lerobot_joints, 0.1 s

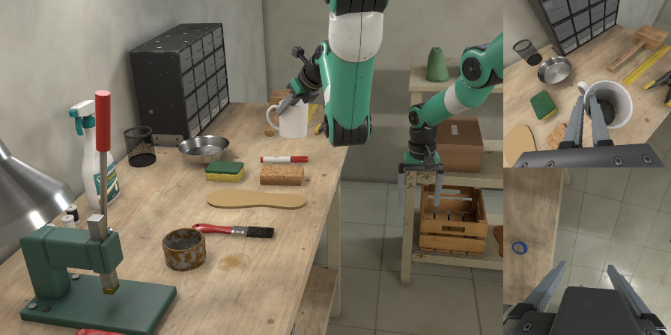R joints -34 43 12 0 -55 34, 335 25 824, 0 0 -100, 0 -100 0, 80. L joints 10 12 109 152 84 30, 418 384 1057, 45 54 -71, 74 -68 -5, 11. Torso joints 434. Base. Camera -978 226 1558, 89 16 -43, 15 -99 -7
{"right_j1.pos": -33.9, "right_j2.pos": 42.6, "right_j3.pos": 12.3, "right_j4.pos": -0.1, "right_j5.pos": -54.9, "right_j6.pos": 33.9, "right_grip.pos": 100, "left_j1.pos": 9.5, "left_j2.pos": 11.5, "left_j3.pos": 108.7, "left_j4.pos": 152.3, "left_j5.pos": 84.0, "left_j6.pos": 30.4, "left_grip.pos": 13, "t1.pos": 434.0, "forward.pos": 0.0, "left.pos": 0.0, "turn_left.pos": 0.0}

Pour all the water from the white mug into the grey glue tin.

{"right_j1.pos": -33.8, "right_j2.pos": 41.8, "right_j3.pos": 14.2, "right_j4.pos": 0.0, "right_j5.pos": -55.9, "right_j6.pos": 33.8, "right_grip.pos": 100, "left_j1.pos": 3.4, "left_j2.pos": 13.0, "left_j3.pos": 101.9, "left_j4.pos": 155.1, "left_j5.pos": 77.3, "left_j6.pos": 32.6, "left_grip.pos": 0, "t1.pos": 434.1, "forward.pos": 0.0, "left.pos": 0.2, "turn_left.pos": 0.0}
